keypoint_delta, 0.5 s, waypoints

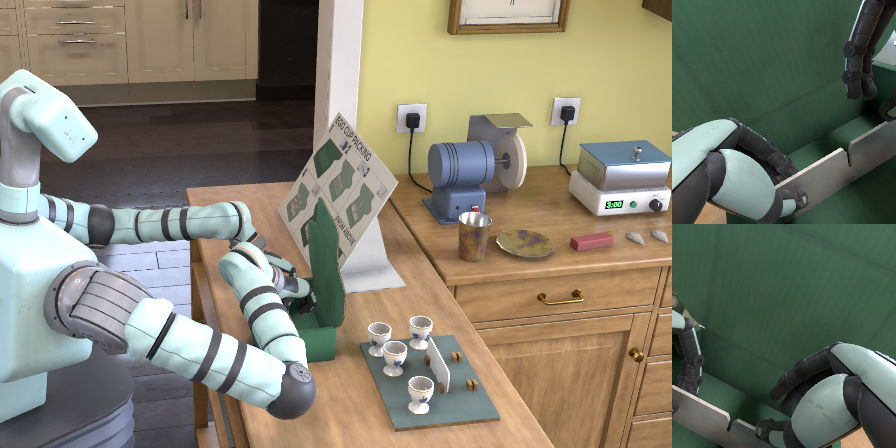R -34 1015 1602, -1 91 42, 98 -8 20, 18, tips 13 24 104, 18 55 106, 4 53 105. L -60 1057 1688, 10 90 -41, -97 0 -25, 6, tips 13 -30 104, 18 -49 105, 4 -48 105. Base. Camera 1106, 2 46 89, 100 -5 0

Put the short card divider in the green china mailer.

R550454409506513461498516459t500501500i500499500m500500500 L500500499496500499505500502t500500501i500500500m500500500 B500500500
